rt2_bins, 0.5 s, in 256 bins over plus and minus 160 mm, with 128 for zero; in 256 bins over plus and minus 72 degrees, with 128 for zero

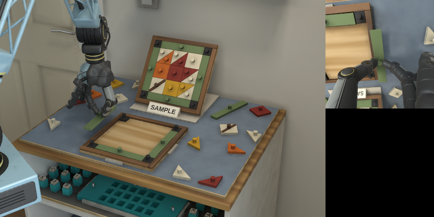R 522 235 89, 1 1 -100, -35 94 0, 10, tips 0 -17 176, 30 109 170, 0 16 178, -30 109 169. Base. Camera -130 -1101 864, 49 73 -47, 82 -57 -2

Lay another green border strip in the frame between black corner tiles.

0 132 97 123 128 128 124 255 128 128 128 128 128 128 128 128 128 128 128 128 128 128 128
